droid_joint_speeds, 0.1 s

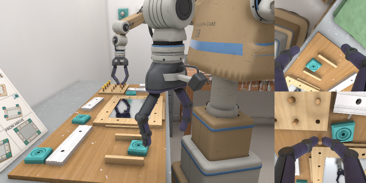R joints 102 56 -120 94 -61 9 -34, 399 -387 87, 5 14 -99, -96 29 0, 5, tips 0 -11 145, 0 10 146. L joints 118 51 -120 114 -75 12 -6, 356 348 171, 0 0 -100, 91 41 0, 80, tips 0 48 146, 0 -48 146. Torso joints 526. Base. Camera 465 691 374, -14 -94 -30, -99 16 -3

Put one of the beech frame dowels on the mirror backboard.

[-0.10, -0.35, 0.27, 0.46, -0.06, -0.25, 0.77, 1.00, 0.000, 0.000, 0.000, 0.000, 0.000, 0.000, 0.00, 0.00, 0.00, 0.00, 0.00, 0.00, 0.00, 0.36, 0.000, 0.000, 0.000, 0.000, 0.000, 0.000, 0.000, 0.000, 0.000, 0.00]
